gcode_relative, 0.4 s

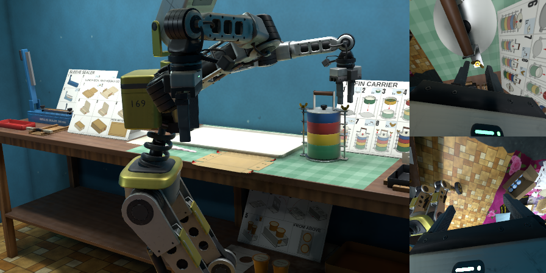R 160 -554 1116, 0 0 -100, 0 -100 0, 110. L 588 342 1007, 0 0 -100, 82 58 0, 37. Base. Camera 332 -1577 1349, -13 96 -23, 99 13 -5

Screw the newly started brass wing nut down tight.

T2 G91 G1 X0.2 Y-0.1 Z-16.4 A0.2 B-0.2 C26.3 S36.9
